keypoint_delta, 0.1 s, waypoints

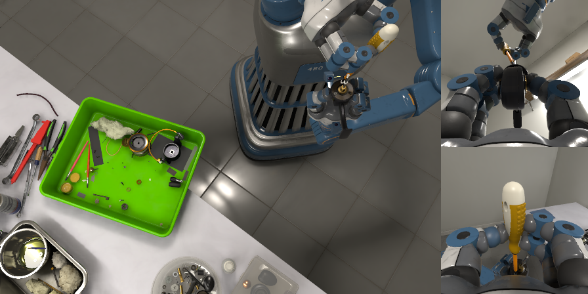R 217 433 290, 63 16 -76, -77 9 -63, 12, tips 0 -18 107, 16 17 109, -15 16 109. L 220 581 291, -18 -98 -9, -98 18 1, 22, tips 0 23 115, 15 -22 117, -15 -22 117. Camera 901, 0 95 31, 100 0 0

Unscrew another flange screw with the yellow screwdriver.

R500501500491500493509498507t500510492i500491494m499492495 L499499500516496500487502500t500484491i492513493m508514492
